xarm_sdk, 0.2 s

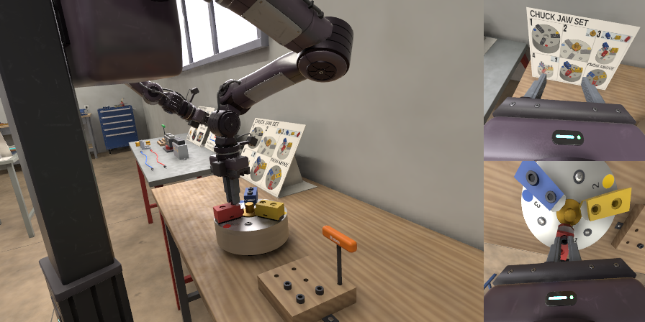R 279 -16 923, 0 0 -100, 2 -100 0, 13. L 540 374 1061, 81 -15 -57, -18 -98 0, 70. Base. Camera -198 -628 1232, 63 73 -26, 74 -67 -10
right.set_servo_cartesian([278.9, -16.0, 923.3, 179.9, 0.0, 1.3])
right.set_gripper_position(103)
left.set_servo_cartesian([539.7, 374.1, 1060.6, -179.9, -55.3, -10.3])
left.set_gripper_position(540)
base.move(0.0, 0.0, 0.0)

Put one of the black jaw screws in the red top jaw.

right.set_servo_cartesian([279.1, -15.6, 920.8, 179.9, 0.0, -28.3])
right.set_gripper_position(0)
left.set_servo_cartesian([539.8, 374.0, 1060.1, -179.9, -55.2, -10.3])
base.move(0.1, 0.0, 0.0)
